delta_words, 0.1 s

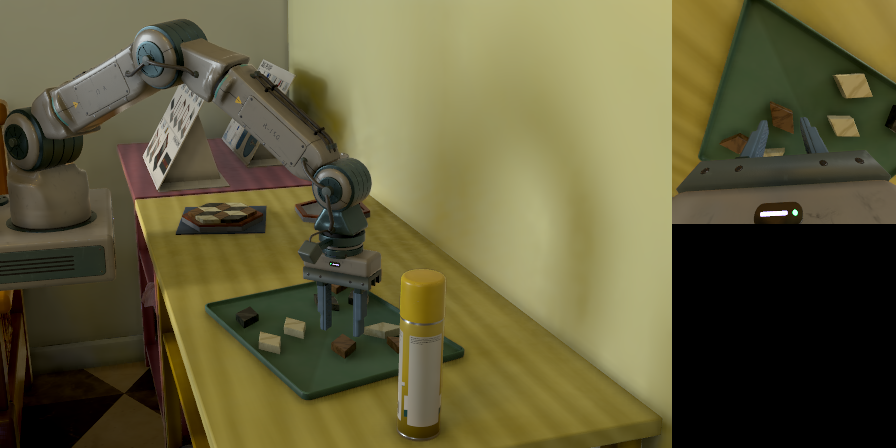R 10 543 1222, 1 100 0, -89 0 46, 45. Base. Camera 592, 0 30 95, 100 0 0

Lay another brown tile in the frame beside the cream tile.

R down 6 near 3 tipaway 0 B500500500
